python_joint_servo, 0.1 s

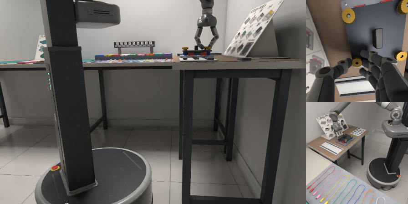R joints 25 54 28 79 -45 63 -137, 709 -83 915, 0 0 -100, -64 77 0, 24, tips 0 -25 176, 30 18 177, 0 23 178, -30 19 177. Torso joints 815. Base. Camera -257 -996 909, 52 82 -26, 84 -54 -2
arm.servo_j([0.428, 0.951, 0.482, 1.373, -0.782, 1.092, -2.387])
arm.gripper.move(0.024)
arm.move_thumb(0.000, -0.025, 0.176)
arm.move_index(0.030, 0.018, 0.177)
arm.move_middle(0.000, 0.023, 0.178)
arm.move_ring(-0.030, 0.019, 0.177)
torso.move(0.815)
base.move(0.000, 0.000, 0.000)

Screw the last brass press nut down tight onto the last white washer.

arm.servo_j([0.380, 0.932, 0.405, 1.376, -0.699, 1.069, -2.003])
arm.gripper.move(0.008)
arm.move_thumb(0.000, -0.005, 0.169)
arm.move_index(0.030, 0.012, 0.175)
arm.move_middle(0.000, 0.011, 0.175)
arm.move_ring(-0.030, 0.012, 0.175)
